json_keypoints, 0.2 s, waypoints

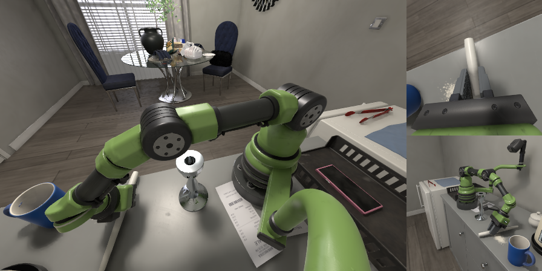R 327 250 30, 32 -46 -83, -84 -55 -2, 19. Camera 41 306 415, 37 -66 -66, -87 -49 0
{"arm": {"points": [288.5, 305.4, 129.2, 343.1, 261.1, 30.0, 310.5, 239.9, 29.2]}}

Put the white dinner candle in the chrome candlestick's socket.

{"arm": {"points": [277.1, 286.4, 164.4, 327.8, 251.8, 60.8, 310.9, 240.8, 58.2]}}
